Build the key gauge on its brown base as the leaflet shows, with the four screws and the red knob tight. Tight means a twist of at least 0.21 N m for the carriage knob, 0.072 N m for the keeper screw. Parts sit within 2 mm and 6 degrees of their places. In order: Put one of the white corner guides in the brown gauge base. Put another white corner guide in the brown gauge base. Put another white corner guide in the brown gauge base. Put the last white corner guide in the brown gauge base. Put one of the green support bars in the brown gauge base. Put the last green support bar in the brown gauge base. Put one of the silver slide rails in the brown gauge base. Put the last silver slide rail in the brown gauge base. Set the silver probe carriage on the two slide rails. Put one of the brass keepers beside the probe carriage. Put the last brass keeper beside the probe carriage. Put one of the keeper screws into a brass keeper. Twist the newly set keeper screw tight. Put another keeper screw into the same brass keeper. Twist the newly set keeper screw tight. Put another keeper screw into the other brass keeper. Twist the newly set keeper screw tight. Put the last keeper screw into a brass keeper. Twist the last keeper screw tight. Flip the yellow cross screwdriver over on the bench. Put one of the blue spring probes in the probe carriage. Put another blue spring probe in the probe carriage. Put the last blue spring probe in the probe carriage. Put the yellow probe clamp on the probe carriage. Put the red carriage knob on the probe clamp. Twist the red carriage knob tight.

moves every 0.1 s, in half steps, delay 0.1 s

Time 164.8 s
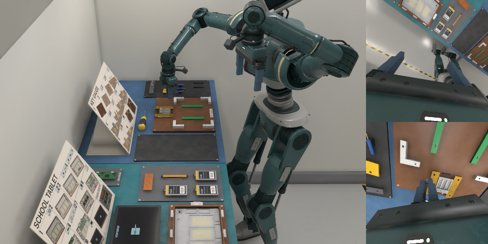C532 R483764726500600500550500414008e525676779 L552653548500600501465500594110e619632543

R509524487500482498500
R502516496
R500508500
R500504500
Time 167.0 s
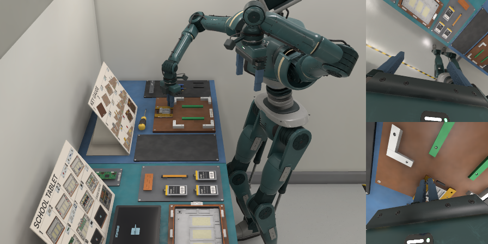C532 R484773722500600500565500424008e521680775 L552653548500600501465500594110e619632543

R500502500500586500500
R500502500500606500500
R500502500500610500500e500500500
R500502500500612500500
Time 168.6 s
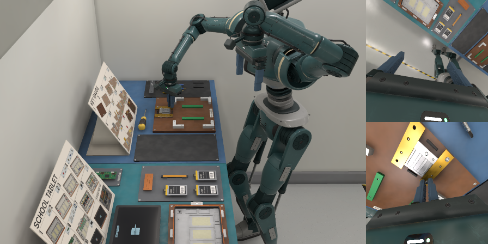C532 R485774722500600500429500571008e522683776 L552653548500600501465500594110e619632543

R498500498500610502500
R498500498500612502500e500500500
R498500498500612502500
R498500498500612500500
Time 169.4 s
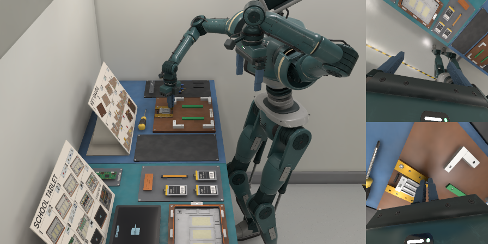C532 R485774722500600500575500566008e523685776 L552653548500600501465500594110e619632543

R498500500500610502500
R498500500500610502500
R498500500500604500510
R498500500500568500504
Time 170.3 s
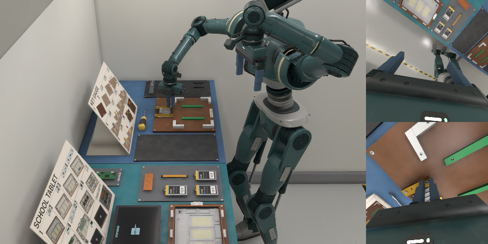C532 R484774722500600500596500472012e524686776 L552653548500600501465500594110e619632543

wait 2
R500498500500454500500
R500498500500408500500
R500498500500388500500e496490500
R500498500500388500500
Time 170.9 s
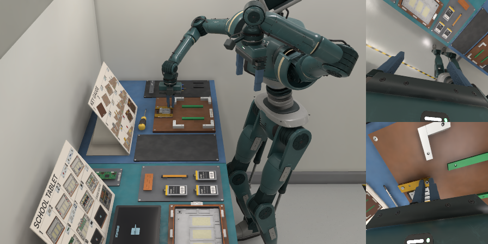C532 R484773722500600500600500504012e524686776 L552653548500600501465500594110e619632543

R498498500500386500500
R500500500500388500500
R500500500500388500500
R500500500500388500500
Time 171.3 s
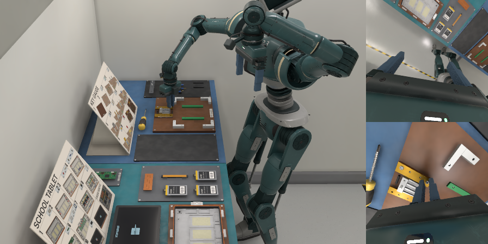C532 R484773721500600500565500576012e523685776 L552653548500600501465500594110e619632543

R500500500500388498500e494492497
R500500500500388498500
R498500500500390500500
R500502500500388500500
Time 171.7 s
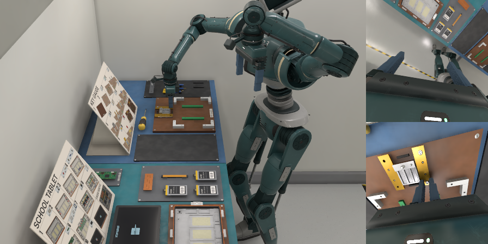C532 R484773721500600500489500599012e523684776 L552653548500600501465500594110e619632543

R500500500500386500500
R500500500500386500500
R500500500500388500500e496494498
R500500500500388500500
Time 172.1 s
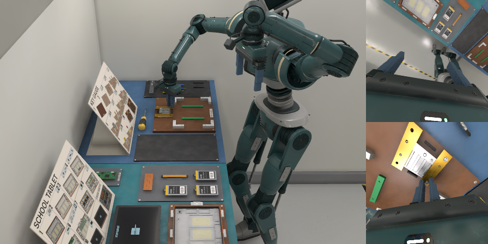C532 R484773721500600500419500559012e522684776 L552653548500600501465500594110e619632543

R500500500500388500500
R502500500500388500500
R500500500500386500500
R500500500500388500500e494490497
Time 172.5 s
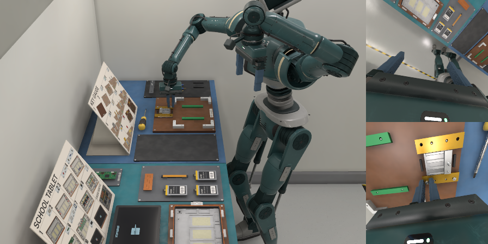C532 R484773721500600500402500481012e522683776 L552653548500600501465500594110e619632543

R500500500500388500500
R498498500500386500500
R500500500500386500500
R500500500500388500500
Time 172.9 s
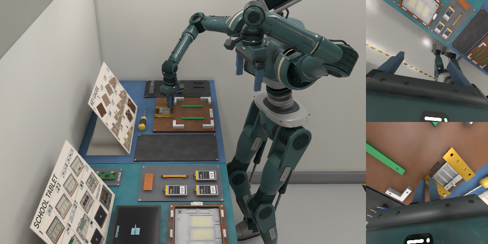C532 R484773721500600500448500415012e521681775 L552653548500600501465500594110e619632543

R500500500500386500500
R500500500500386500500
R500502500500388500500
R500502500500394500500e494490497
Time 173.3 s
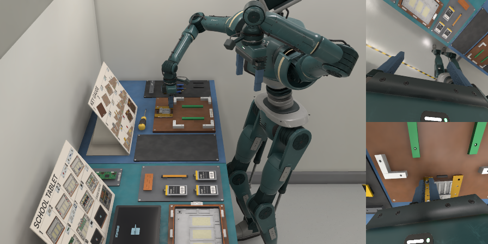C532 R484773722500600500526500404012e521681775 L552653548500600501465500594110e619632543

R500500500500434500500
R500498500500474500500
R500500500
R500502500500500500488
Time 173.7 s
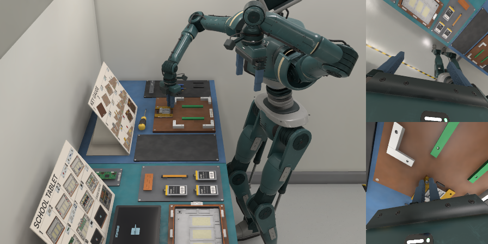C532 R484773721500600500570500429012e520680775 L552653548500600501465500594110e619632543

hold
hold
hold
hold
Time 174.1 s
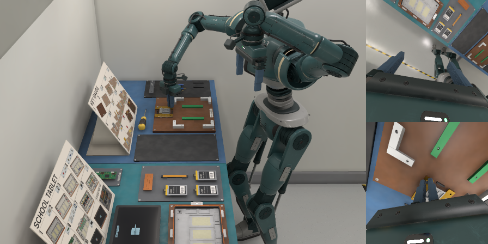C532 R484773721500600500570500429008e520680775 L552653548500600501465500594110e619632543

hold
R500502500500546500500
R500502500500592500500
R500502500500614500500
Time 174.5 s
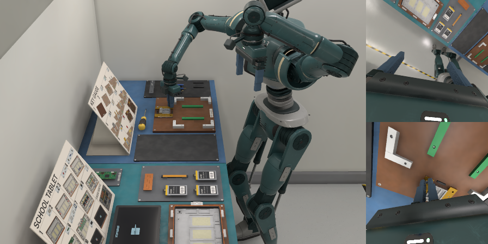C532 R484773721500600500553500415007e520680775 L552653548500600501465500594110e619632543

R500502500500612500500
R500502500500612500500
R500502498500614500500
R500502498500612500500e500500500
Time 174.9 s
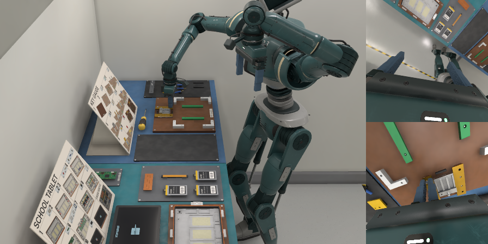C532 R484773722500600500474500403007e521682775 L552653548500600501465500594110e619632543

R500502498500614500500
R500502498500614500500
R500502498500614500500
R500502498500612500500
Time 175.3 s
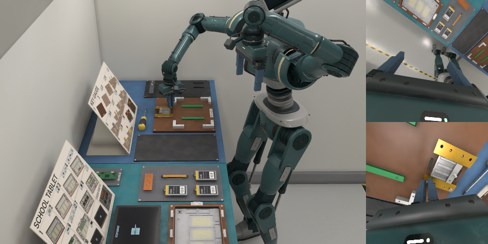C532 R484773722500600500411500454007e522682775 L552653548500600501465500594110e619632543

R500502496500612502500
R498502496500612502500e500500500
R498502496498610500500
R498502496498612500500
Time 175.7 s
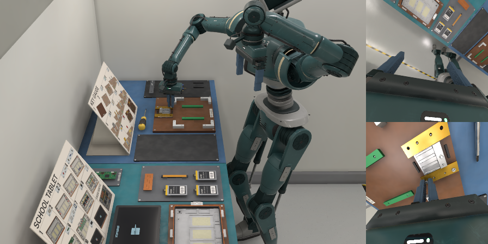C532 R485773722500600501406500533007e522683776 L553653548500600501465500594110e619632543

R498502498500614502500
R498502498500614502500
R496502498498614502500e500500500
R496502498498612502500
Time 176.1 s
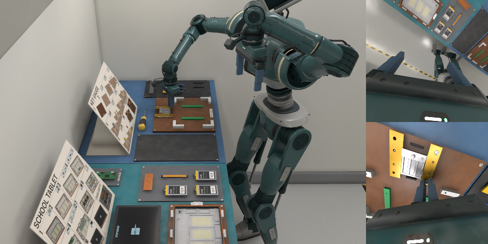C532 R485773722500600501461500592007e523684776 L553653548500600501465500594110e619632543

R496502498500612502500
R496502498500614502500
R496502500500612502500
R496502500500614502500
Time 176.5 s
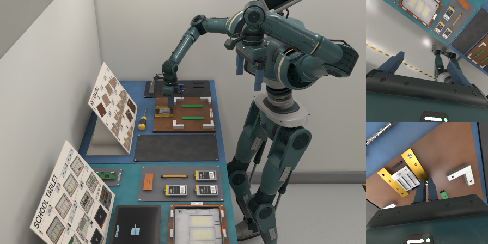C532 R485773722500600500541500591007e523685776 L553653548500600501465500594110e619632543

R496502500500612500500e500500500
R498502500500614502500
R498502500500614502500
R498502500500612500500
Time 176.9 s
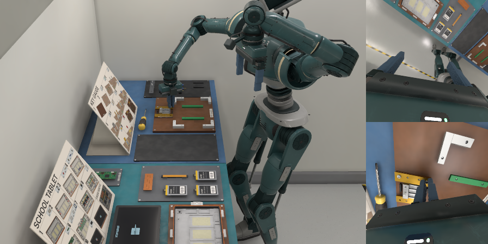C532 R485773721500600500595500532007e523685776 L552653548500600501465500594110e619631543

R498502500500604500510
R498502500500566500505
hold
R500500500500504500500
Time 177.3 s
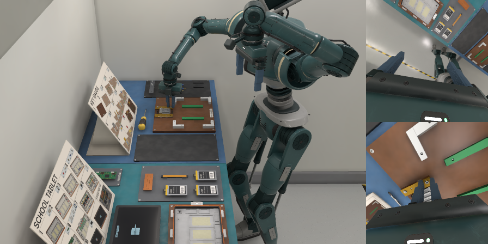C532 R484774721500600500596500473012e524687776 L552653548500600501465500594110e619632543

hold
hold
hold
R500498500500454500500
R500498500500408500500e496492500
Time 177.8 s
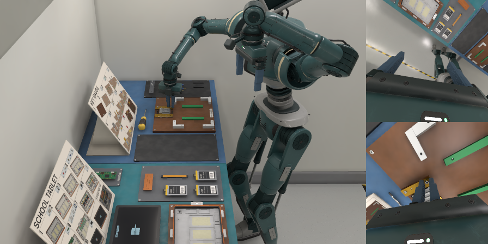C532 R484774721500600500597500475012e524687776 L552653548500600501465500594110e619631543

R500498500500388500500
R500498500500388500500
R500500500500388500500
R500500502500386500500
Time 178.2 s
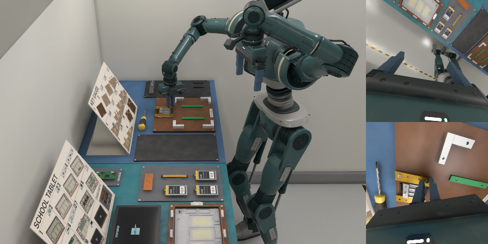C532 R484773721500600500585500553012e523685776 L552653548500600501465500594110e619632543

R500500500500388500500e496490500
R500500500500388500500
R498500500500390498500
R500500502500388498500
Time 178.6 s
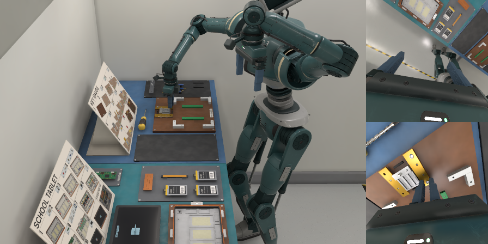C532 R484773721500600500520500598012e523684776 L552653548500600501465500594110e619632543

R500500500500386500500
R500500500500388500500
R500500500500386500500
R500500500500386500500e494490497
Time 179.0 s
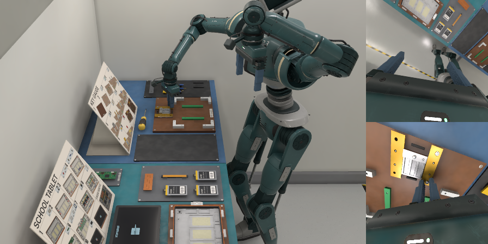C532 R484773722500600500441500581012e523684776 L552653548500600501465500594110e619632543

R500500500500388500500
R500500500500388500500
R500500500500388500500
R500500500500388500500
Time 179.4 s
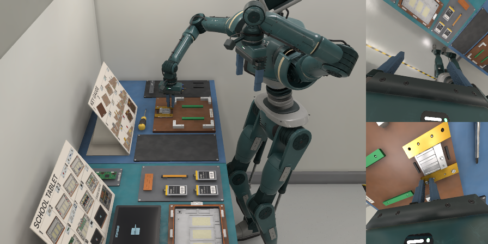C532 R484773722500600500401500512012e522683776 L552653548500600501465500594110e619632543

R500500500500386500500
R500500500500386500500
R500500500500386500500
R500500500500388500500e494490497
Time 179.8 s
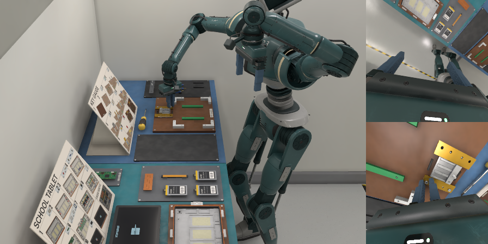C532 R484773721500600500424500435012e522682776 L552653548500600501465500594110e619632543

R500500500500388500500
R498500500500386500500
R502500500500388500500
R500500500500388500500
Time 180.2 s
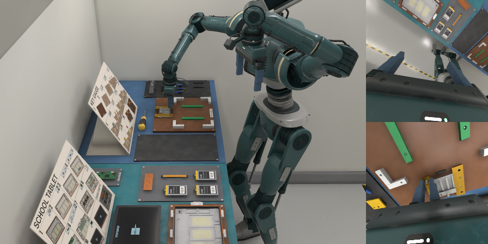C532 R484773722500600500496500400012e521681775 L552653548500600501465500594110e619632543

R500502500500388500500
R500502500500396500500
R500502500500434500500
R500500500500474500500
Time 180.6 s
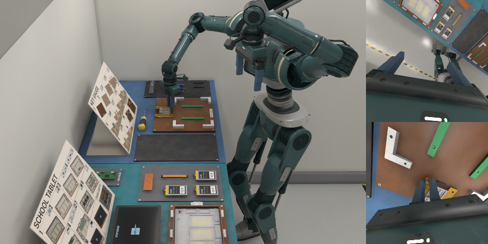C532 R484773721500600500567500425012e521681775 L552653548500600501465500594110e619632543

hold
R500500500500500500488
hold
hold
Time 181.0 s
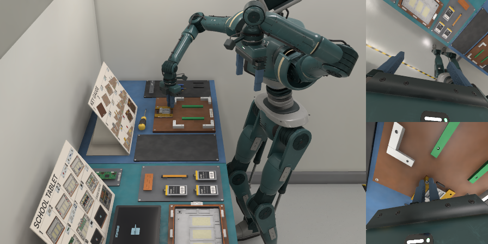C532 R484774721500600500570500429009e521681775 L552653548500600501465500594110e619632543

hold
hold
hold
R500502500500546500500e496494498
R500502500500592500500
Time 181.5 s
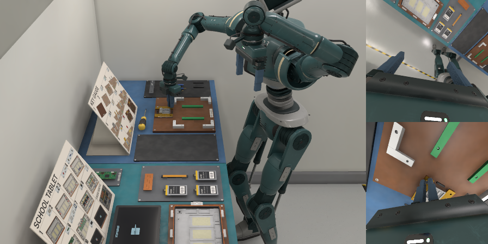C532 R484774721500600500568500427007e521681775 L552653548500600501465500594110e619632543

R500502500500612500500
R500502500500612500500
R500502500500612500500
R500502498500614500500
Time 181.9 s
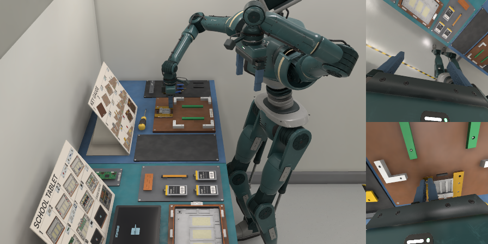C532 R484774722500600500494500400007e521681775 L552653548500600501465500594110e619632543

R500502498500612500500
R500502498500612500500
R500502498500612500500e498500498
R500502498500612500500
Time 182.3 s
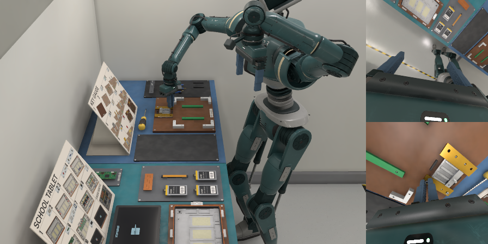C532 R484774722500600500422500437007e522682776 L552653548500600501465500594110e619632543

R500502498500612500500
R500502498500612500500
R498502498500614500500
R498502496500614500500
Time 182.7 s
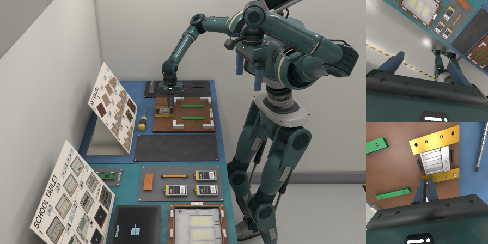C532 R485774722500600500401500514007e522683776 L553653548500600501465500594110e619632543

R498502498500612502500e500502500
R498502498498610502500
R498502498498612502500
R498502498500614500500
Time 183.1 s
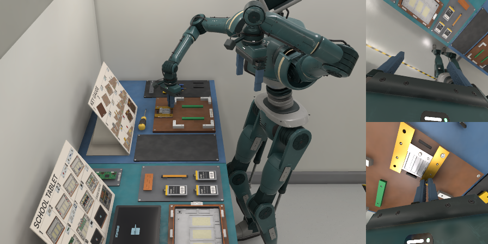C532 R485774722500600500443500582007e522684776 L553653548500600501465500594110e619632543

R496502498500614500500
R496502498500614502500e498502498
R496502498500612502500
R496502500500612502500
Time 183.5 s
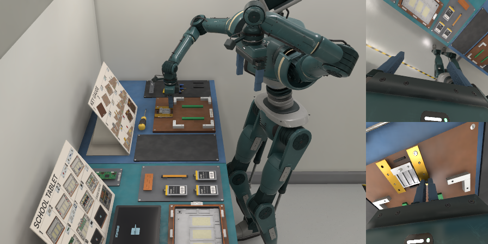C532 R485774722500600500522500598007e523685776 L553653548500600501465500594110e619632543

R498502500500612502500
R498502500500614502500
R498502500500614502500e500500500
R498502500500612500500
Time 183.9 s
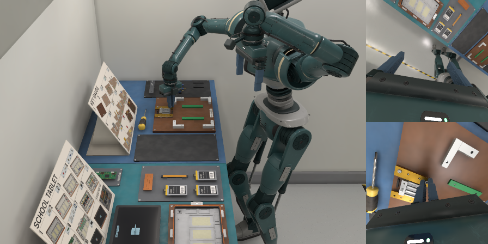C532 R485774721500600500587500550007e524686776 L552653548500600501465500594110e619632543

R498502500500612500500
R498502500500606500510
R498502500500566502505
R500502500500526502500
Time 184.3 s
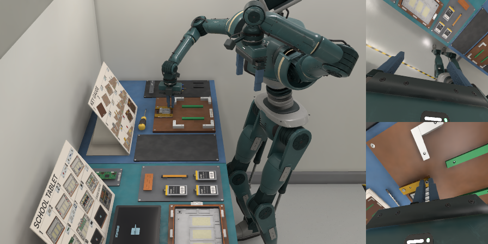C532 R484774721500600500597500476014e524686776 L552653548500600501465500594110e619632543

R500498500500504500500
hold
hold
hold
R500500500500454500500
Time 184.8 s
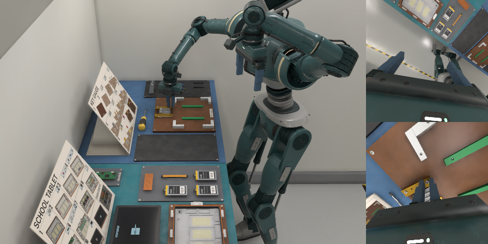C532 R484774721500600500596500472012e524686776 L552653548500600501465500594110e619632543

R500498500500408500500
R500498500500390500500e496490500
R500498500500386500500
R500498500500388500500
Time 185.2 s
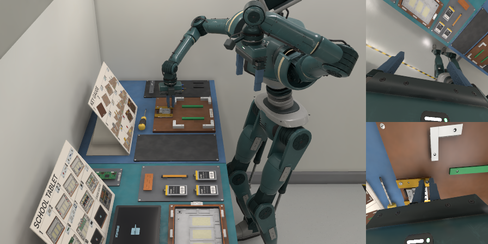C532 R484773722500600500597500524012e524686776 L552653548500600501465500594110e619632543

R502500500500388500500
R500500500500388500500
R500500500500386500500
R500500500500388498500
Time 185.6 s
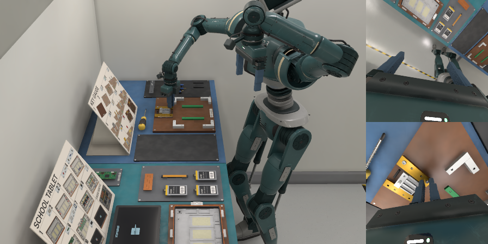C532 R484773721500600500548500588012e523685776 L552653548500600501465500594110e619632543

R500500502500388500500e494490497
R498500502500388500500
R498500500500388500500
R502502500500388500500
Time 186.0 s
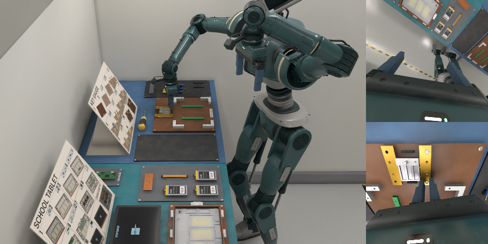C532 R484773722500600500469500595012e523683776 L552653548500600501465500594110e619632543

R500500500500388500500
R500500500500388500500
R500500498500388500500
R500500500500386500500e494490497
